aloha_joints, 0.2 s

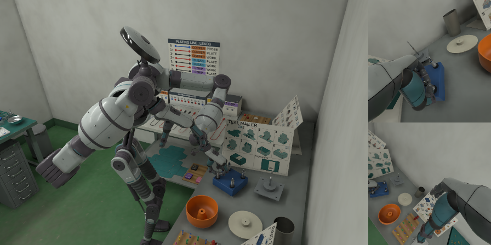R joints 123 111 -63 123 100 -92 14, 348 -579 574, 1 0 -100, 100 0 1, 119, tips 21 -14 152, 30 130 154, 6 130 155. L joints 99 11 -116 118 27 -80 110, 502 -180 82, 7 -3 -100, -96 26 -8, 5, tips 25 -39 134, 27 -73 135, 9 -56 79. Torso joints 523. Base. Camera 460 -1360 1127, -11 86 -51, 99 11 -3
[1.728, 0.188, -2.026, 2.065, 0.478, -1.389, 1.914, 0.04, 0.025, -0.039, 0.134, 0.027, -0.073, 0.135, 0.009, -0.056, 0.079, 2.149, 1.937, -1.098, 2.138, 1.752, -1.613, 0.236, 1.00, 0.021, -0.014, 0.152, 0.030, 0.130, 0.154, 0.006, 0.130, 0.155, 0.523, 0.000, 0.000, 0.000]

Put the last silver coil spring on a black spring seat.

[1.729, 0.188, -2.025, 2.066, 0.479, -1.390, 1.914, 0.00, 0.025, -0.040, 0.133, 0.027, -0.071, 0.134, 0.009, -0.056, 0.079, 2.149, 1.937, -1.097, 2.138, 1.753, -1.614, 0.236, 1.00, 0.021, -0.014, 0.152, 0.030, 0.130, 0.154, 0.006, 0.130, 0.155, 0.523, 0.000, 0.000, 0.000]
